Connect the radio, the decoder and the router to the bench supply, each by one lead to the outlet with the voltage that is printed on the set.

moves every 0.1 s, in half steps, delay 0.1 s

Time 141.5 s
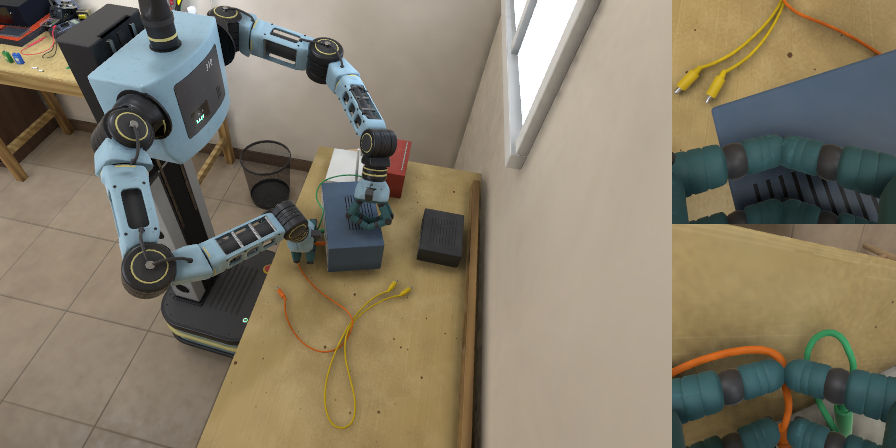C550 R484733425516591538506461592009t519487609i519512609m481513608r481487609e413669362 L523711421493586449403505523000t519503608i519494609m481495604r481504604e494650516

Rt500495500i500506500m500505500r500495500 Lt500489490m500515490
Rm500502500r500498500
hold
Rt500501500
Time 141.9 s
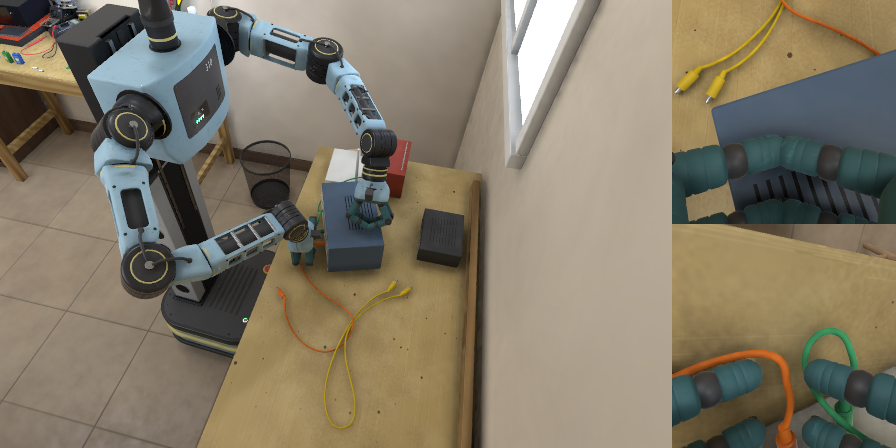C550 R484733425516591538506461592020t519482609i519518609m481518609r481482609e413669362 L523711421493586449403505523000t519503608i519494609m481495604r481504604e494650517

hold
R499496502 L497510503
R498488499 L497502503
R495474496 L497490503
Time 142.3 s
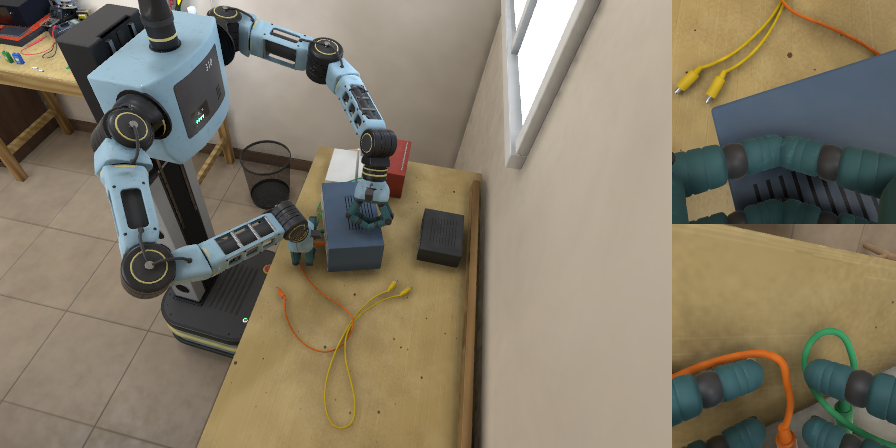C550 R484732425516591538506461592019t519483609i519518609m481518609r481482609e413669361 L523711421493586449403505523000t519503608i519494609m481495605r481504605e494650517

R494460493 L497474501m500515489
R493444491 L497458501r500486488
R492432488 L497448503m500515487r500485487
R493436491 L497454503
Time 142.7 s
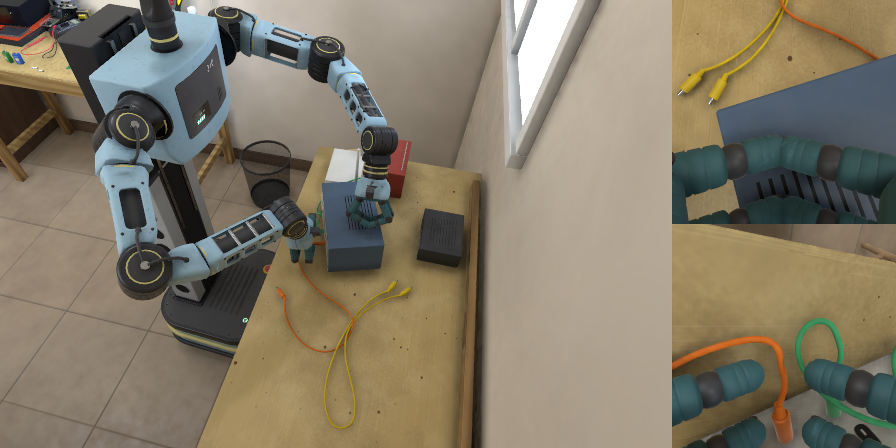C550 R483726424516591538506461592019t519483609i519518609m481518609r481482609e411665359 L523707421492585448403505522000t519503608i519494609m481495607r481504607e495648518

R496458494 L499470504
Lm500515486
hold
hold
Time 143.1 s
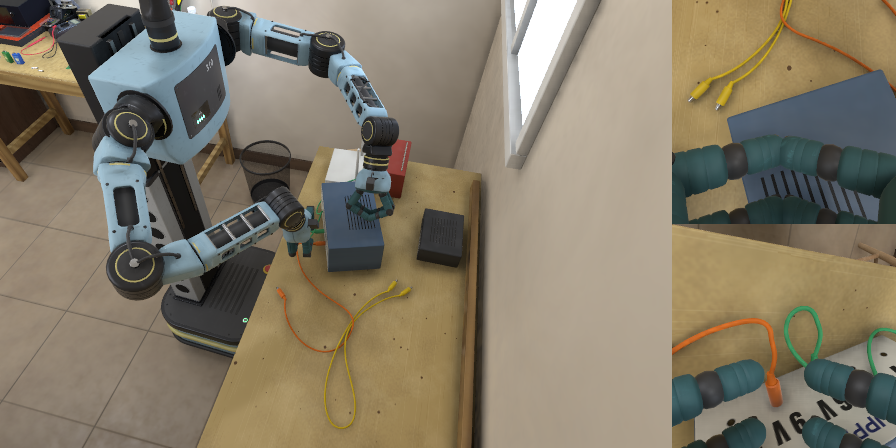C550 R482719423516591538506461592019t519483609i519518609m481518609r481482609e411663358 L523702421492585448403505522000t519503608i519494609m481495607r481504607e495646518

hold
hold
hold
R497500503
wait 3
R493486486491490496500t500505500i500495500m500495500r500505500 L499486519500498494500
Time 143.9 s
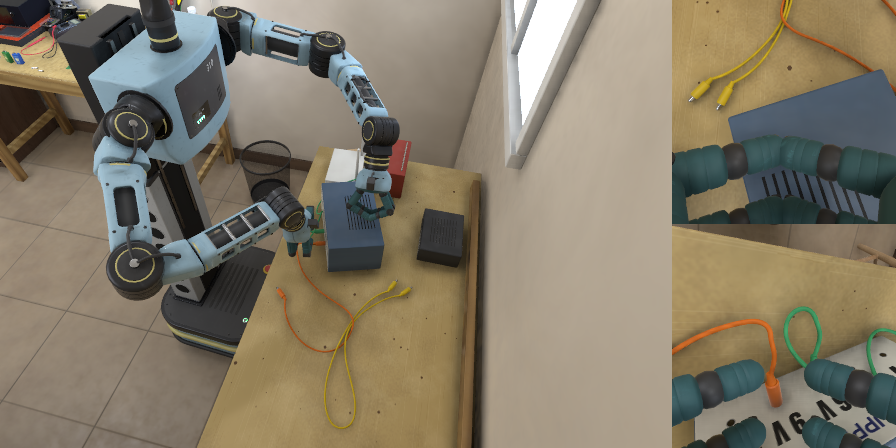C550 R482719423516591538506461592019t519483609i519518609m481518609r481482609e411663358 L523702421492585448403505522000t519503608i519494609m481495607r481504607e495646519

R489472468480480490500 L502470538501496487500
R487454447468464483500t500505500m500495500r500505500 L506446567502494479500e514450577
R486444434461452480500t500505500i500495500m500495500r500505500e488476491 L508428587503494475500e511438595
R491448432457440478500t500505500i500495500m500495500r500505500e486462486 L509420601505494472500e504432603
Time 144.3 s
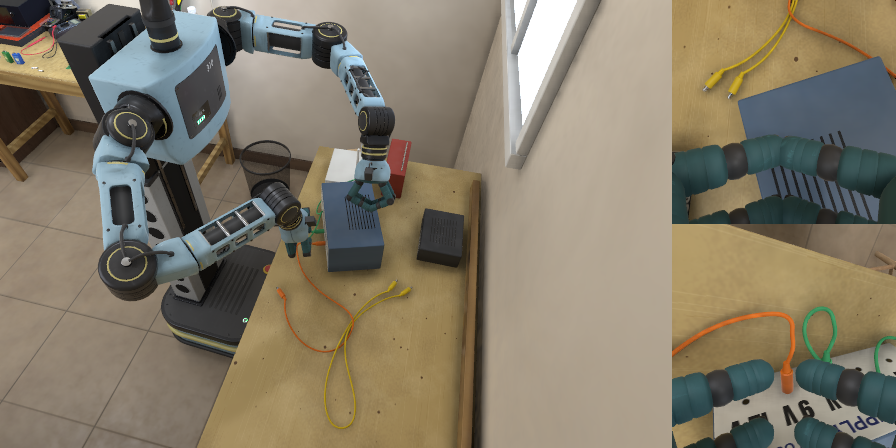C550 R481714415518594528488474596008t519489609i519513609m481512609r481488609e408659356 L524695429502586449403514520000t519503608i519494609m481495607r481504607e497640529

R501458434456430480500t500505500i500495500m500495500r500505500e494466489 L510420599505492472500
R510474442460424482500t500505500i500495500m500495500r500505500 L508432583503494475500
R518484449462418483500i500495500m500495500r500505500 L506448565503496482500
R523490453465416486500t500501499i500498499m500498499r500501499 L503470540502498490500
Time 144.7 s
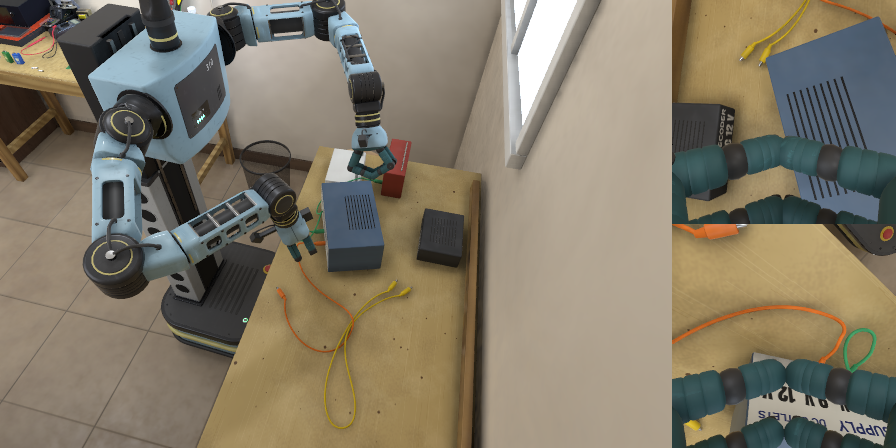C550 R482708404520597513444501583000t519494609i519507609m481507609r481493609e407654355 L526683444517585450406528516000t519503608i519494609m481495607r481504607e496631544

R526490457465416486500t500505496i500492494m500492494r500508494
R527490459464416488500t500510492i500486488m500486488r500514488
R528490462463414490500t500512489i500482483m500483483r500518483
R528490464464414494500t500511490i500483484r500516484
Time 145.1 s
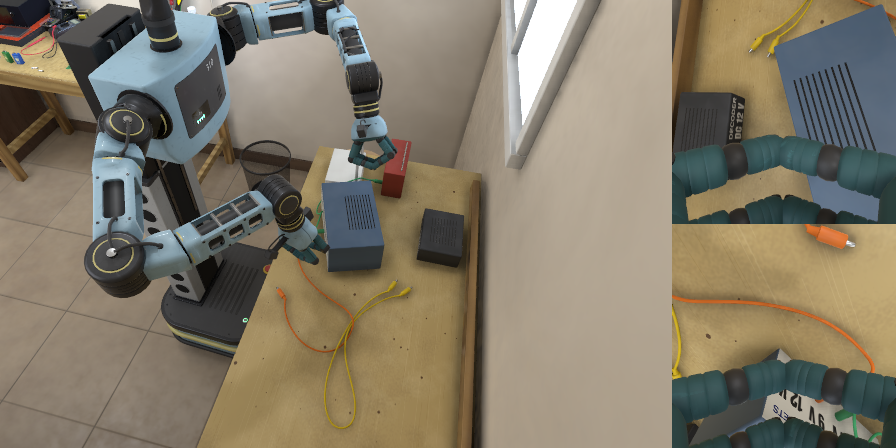C550 R486707398522597505416517551000t519496608i519506608m481505608r481495608e409653355 L526682445518585451406529516000t519503608i519494609m481495607r481504607e495631546

R529488464464414494500m500484484r500516485
R530488467463416496500
R530486469462416498500
R531486471461416500500
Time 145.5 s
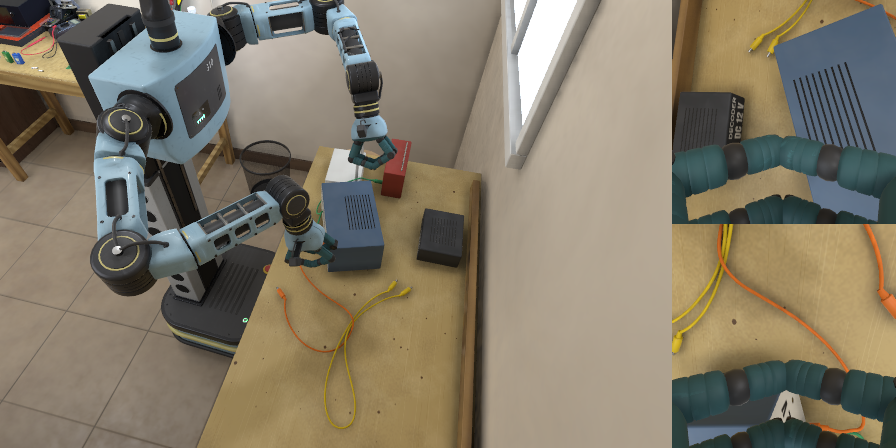C550 R492705391524597495403524496000t519496607i519506608m481505608r481495607e412653355 L526682445518585451406529516000t519503608i519494609m481495607r481504607e495630546

R530486473461416501500
R529488475460416503500
R529488477461416506500e526488506
R526490478463420507500e524486505
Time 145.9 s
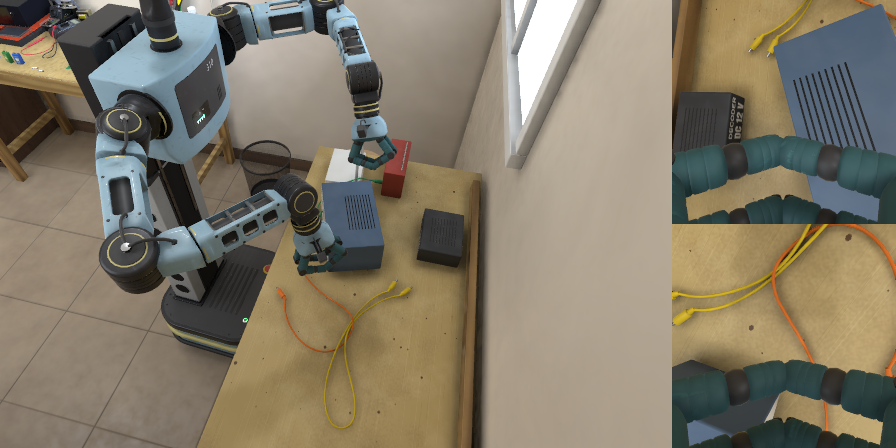C550 R497703386526595486416516448000t519496607i519506608m481505608r481495607e415651356 L526682445518585451406529516000t519503608i519494609m481495607r481504607e495630546

R525488480465424507500
R519490486469438507500
R513492490476454506500
R507496494486472503500
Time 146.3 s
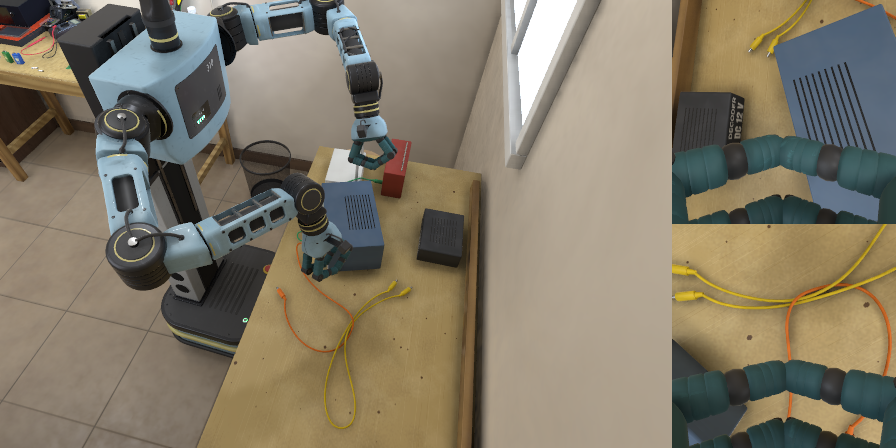C550 R500702384528594480438502421000t519496607i519506608m481505608r481495607e418650357 L526682445518585451406529516000t519503608i519494609m481495607r481504607e495631546

hold
hold
hold
hold
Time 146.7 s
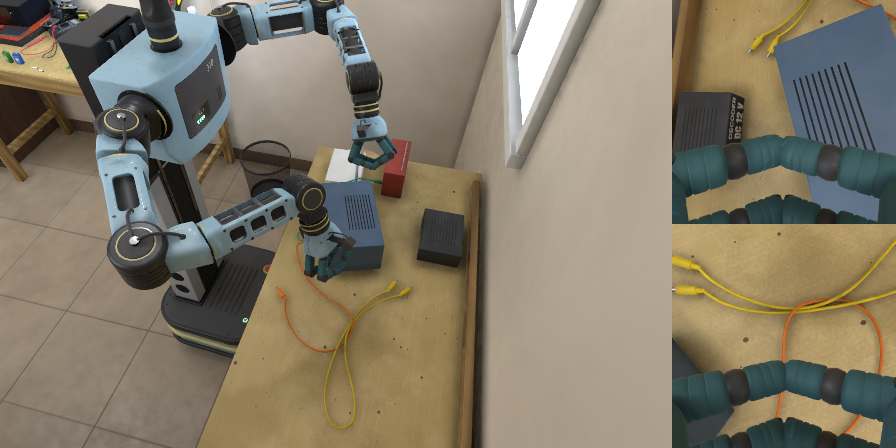C550 R501702383529594480441500419000t519496607i519506608m481505608r481495607e418649357 L526682445518585451406529516000t519503608i519494609m481495607r481504607e495631546

B500500501
B504502509
B510505524
B517508541
L506502507 B523511555
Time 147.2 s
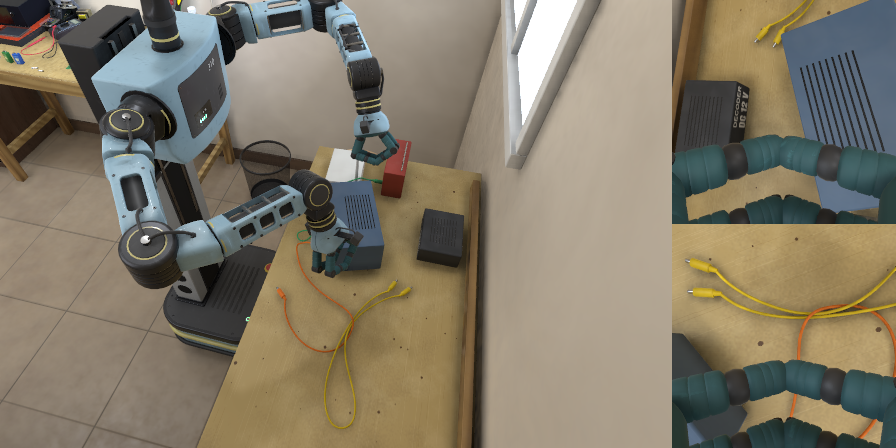C550 R510702390530594482446501416000t519496607i519506608m481505608r481495607e430649359 L531682453521585452405529511000t519503608i519494609m481495607r481504607e495631552

B528514566
B530515571
B529515571
B527514566
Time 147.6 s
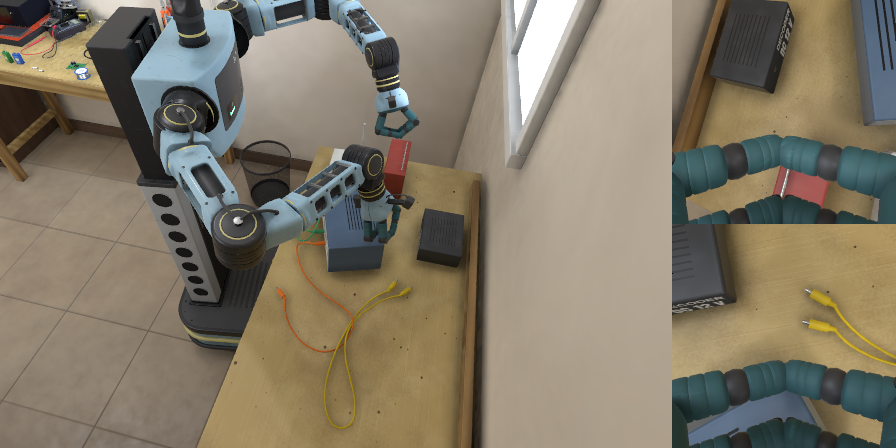C550 R539702418533594488464500407000t519496607i519506608m481505608r481495607e466649371 L548683484529585457405529492000t519503608i519494609m481495607r481504607e492631573

B523512557
B518509543
B511505526
hold
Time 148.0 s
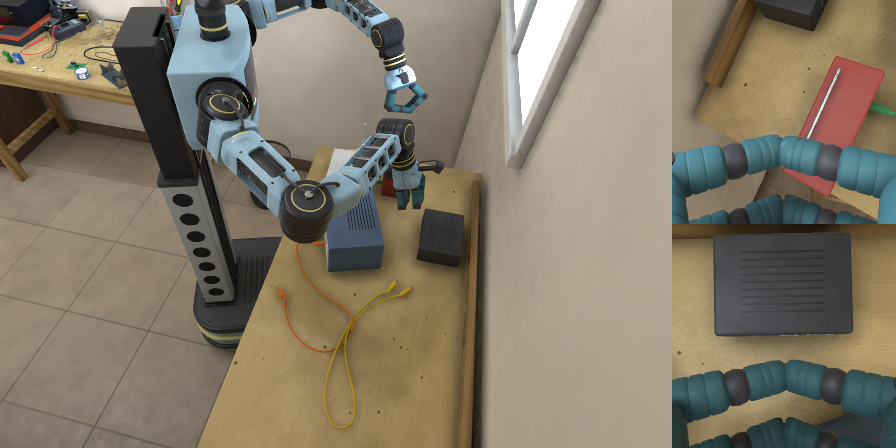C550 R555702439534594492476500403000t519496607i519506608m481505608r481495607e488649383 L555682506535585461406529480000t519503608i519494609m481495607r481504607e488631587

R495498496
hold
hold
hold
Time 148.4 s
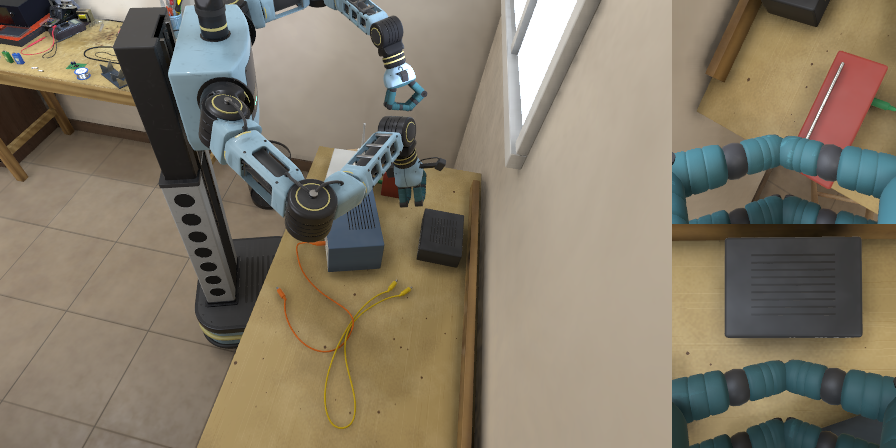C550 R554702438534594492476501403000t519496607i519506608m481505608r481495607e488649383 L554682505535585461407529480000t519503608i519494609m481495607r481504607e488631587

hold
hold
hold
R496522499
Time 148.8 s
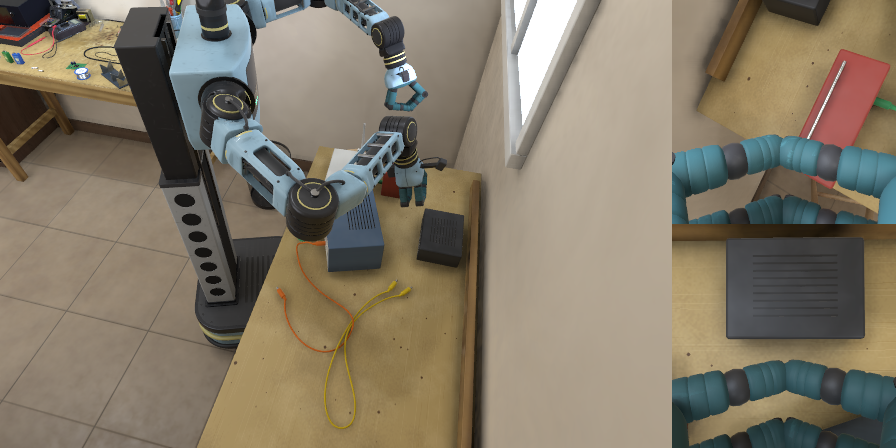C550 R555702439534594492476501403000t519496607i519506608m481505608r481495607e488649383 L555682506535585461407529480000t519503608i519494609m481495607r481504607e488631587

R497550497
R497588497
R496612494
R494622493
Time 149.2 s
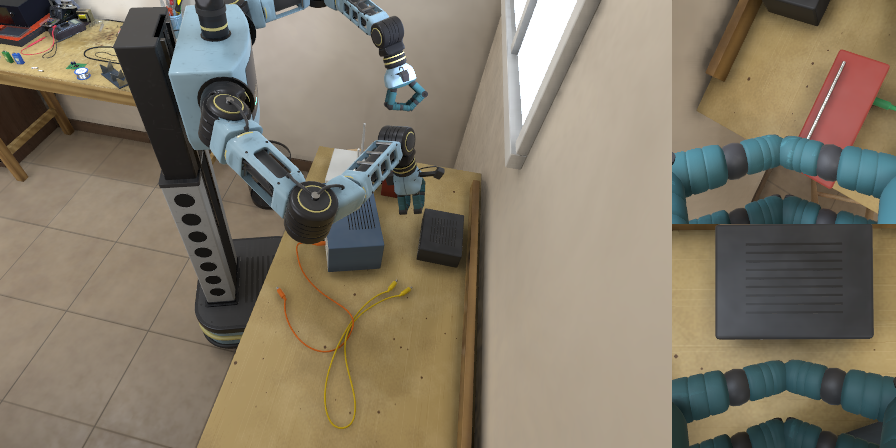C550 R555713438534594492476500403000t519496607i519506608m481505608r481495607e488653383 L555682506535585461407529480000t519503608i519494609m481495607r481504607e488631587

R494618493
R500596494
R509572495
R517542496
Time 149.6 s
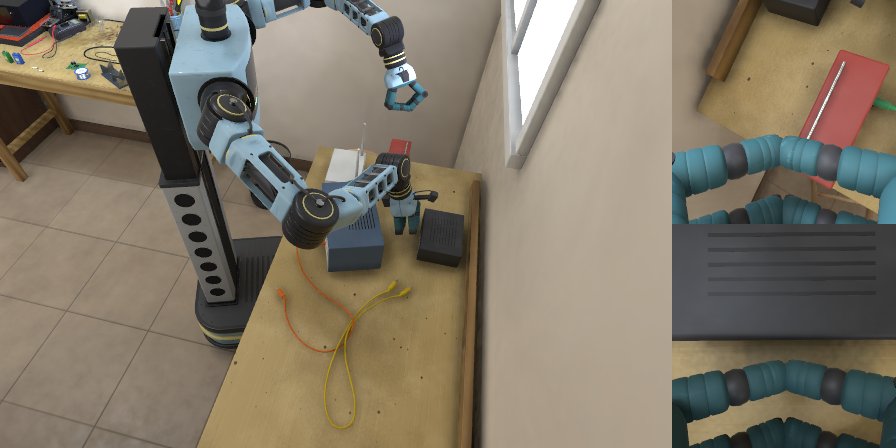C550 R555731437534594492476500403000t519496607i519506608m481505608r481495607e488659385 L555682505535585461407529480000t519503608i519494609m481495607r481504607e488631587

R524520494
R528506494
R529500492
R531498493t500508494i500487489m500487489r500513489
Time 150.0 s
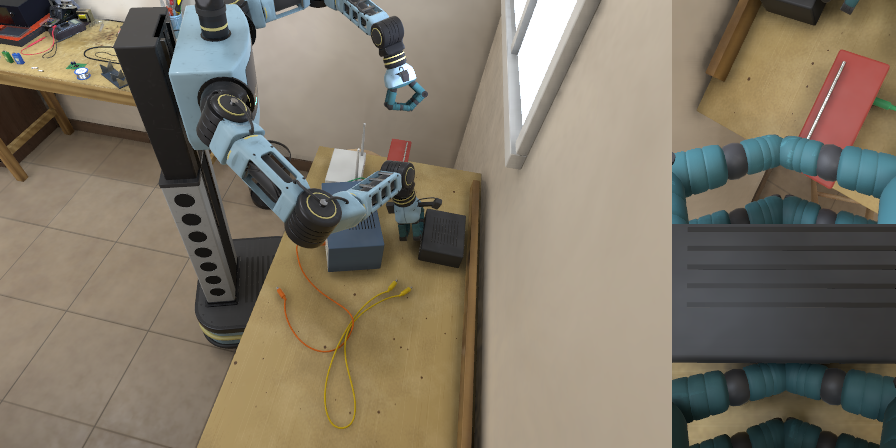C550 R559733436534594492476500403000t519496607i519505608m481505608r481495607e489660387 L554682506535585461407529480000t519503608i519494609m481495607r481504607e488631587

R529498492t500506496i500490493m500491493r500509493
R521498496t500505497i500492494m500492494r500507495
Rm500492494
Rt500506495i500490492m500490492r500509492
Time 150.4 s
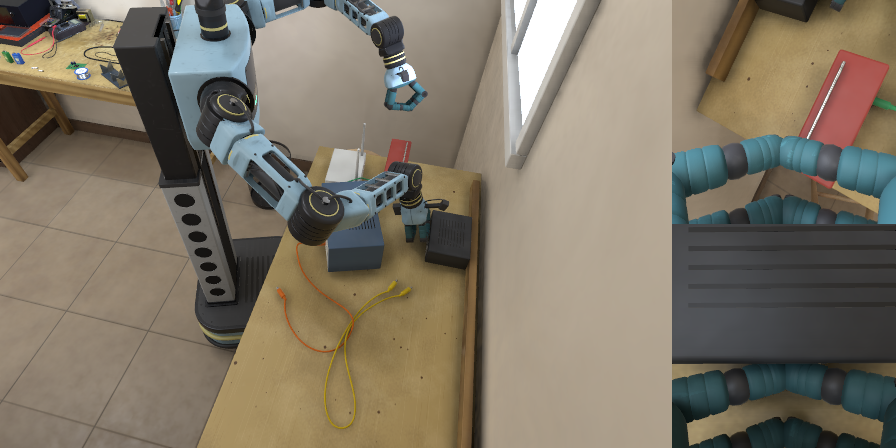C550 R562733435534594492476500403000t519496608i519506608m481505608r481495608e490660389 L554682506535585461407529480000t519503608i519494609m481495607r481504607e488631587

Rt500507494i500488490m500488490r500511490
R507498499t500508494i500487489m500487489r500513489
Rt500509492i500485487m500485487r500514487
R500490500500502500500t500507494i500487489m500488489r500512489
R487478501t500500498i500496495m500497495r500503495
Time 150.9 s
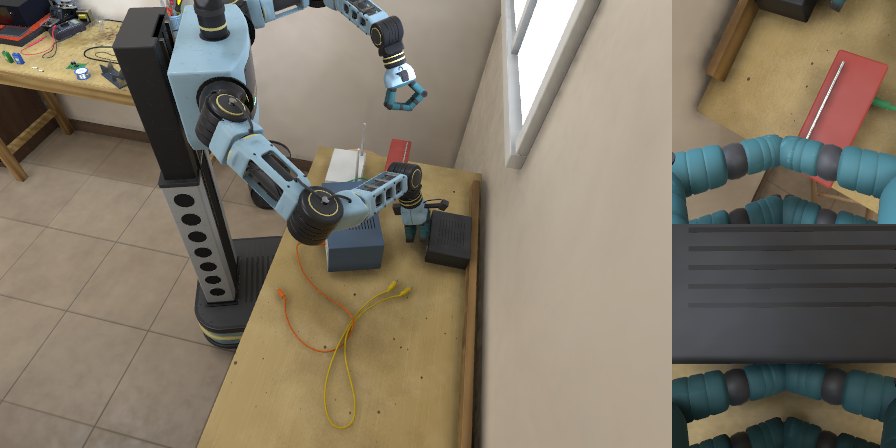C550 R562733435534594492476500403000t519496607i519506608m481505608r481495608e490660389 L554682506535585461407529480000t519503608i519494609m481495607r481504607e488631587

R480456496504510500500t500490501i500507500m500508500r500492500
R478434485514524502500t500488501i500511501m500512501r500488501
R482414469523542503500t500490502r500490502
R488400454530556506500t500495501
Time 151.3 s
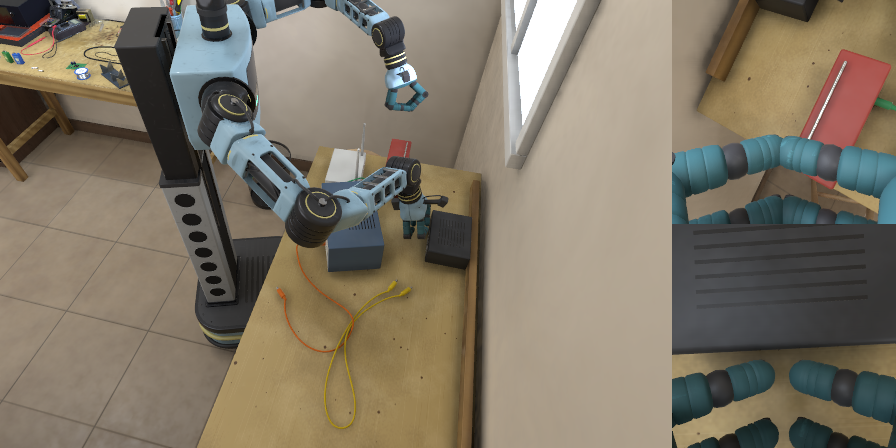C550 R560724433534594494466506406013t519485609i519514608m481514609r481485608e487657384 L555682506535585461407529480000t519503608i519494609m481495607r481504607e488631587

R490404444531566508500
R489422435530572510500
R485450429528576511500
R479476425523580512500
